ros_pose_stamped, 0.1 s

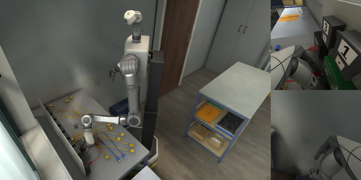R 331 -320 127, 13 11 -98, 64 -77 0, 17, tips 15 27 134, 17 74 135, 7 47 80, -11 43 71. L 358 522 54, 45 27 -85, 76 -62 21, 6, tips 16 -33 135, 18 -62 136, 7 -49 67, -11 -47 60. Base. Camera -40 1172 1146, 5 -79 -61, -99 -10 4
right_pose: {position: {x: 0.3307, y: -0.3201, z: 0.1275}, orientation: {x: -0.936, y: -0.340, z: -0.082, w: 0.031}}
right_gripper: {position: 0.0174}
right_thumb: {thumb_x: 0.0147, thumb_y: 0.0270, thumb_z: 0.1339}
right_index: {index_x: 0.0166, index_y: 0.0743, index_z: 0.1352}
right_middle: {middle_x: 0.0068, middle_y: 0.0469, middle_z: 0.0800}
right_ring: {ring_x: -0.0108, ring_y: 0.0432, ring_z: 0.0712}
left_pose: {position: {x: 0.3584, y: 0.5225, z: 0.0544}, orientation: {x: -0.858, y: -0.438, z: -0.270, w: 0.018}}
left_gripper: {position: 0.0056}
left_thumb: {thumb_x: 0.0157, thumb_y: -0.0333, thumb_z: 0.1346}
left_index: {index_x: 0.0180, index_y: -0.0618, index_z: 0.1356}
left_middle: {middle_x: 0.0067, middle_y: -0.0485, middle_z: 0.0672}
left_ring: {ring_x: -0.0108, ring_y: -0.0469, ring_z: 0.0601}
base: {forward: 0.0000, left: 0.0000, turn_left: 0.000}

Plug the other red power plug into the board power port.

right_thumb: {thumb_x: 0.0151, thumb_y: 0.0274, thumb_z: 0.1344}
right_index: {index_x: 0.0164, index_y: 0.0740, index_z: 0.1352}
right_middle: {middle_x: 0.0068, middle_y: 0.0469, middle_z: 0.0796}
right_ring: {ring_x: -0.0109, ring_y: 0.0432, ring_z: 0.0713}
left_pose: {position: {x: 0.3618, y: 0.5288, z: 0.0561}, orientation: {x: -0.853, y: -0.446, z: -0.269, w: 0.020}}
left_gripper: {position: 0.0000}
left_thumb: {thumb_x: 0.0164, thumb_y: -0.0498, thumb_z: 0.1296}
left_index: {index_x: 0.0202, index_y: -0.0457, index_z: 0.1295}
left_middle: {middle_x: 0.0067, middle_y: -0.0481, middle_z: 0.0677}
left_ring: {ring_x: -0.0107, ring_y: -0.0469, ring_z: 0.0603}
